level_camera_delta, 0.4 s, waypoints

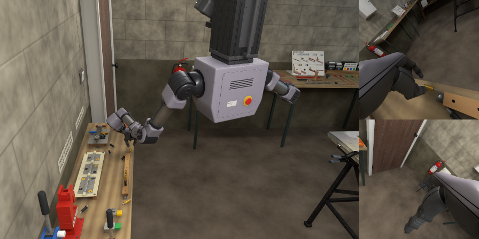R 387 676 1807, 0 100 0, -46 0 89, 96, tips 15 -12 123, 26 105 124, 5 106 125, -16 106 122, -40 102 103. L -257 990 1519, 2 100 -2, -67 -1 -74, 11, tips 15 -28 124, 22 -64 125, 5 -44 74, -11 -40 66, -27 -38 59. Base. Camera 1892, 3 46 89, 100 -5 0

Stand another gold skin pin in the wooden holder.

R500500500 L495502503498544499501t500500500i500500500m500500500r500500500l500500500 B500500500
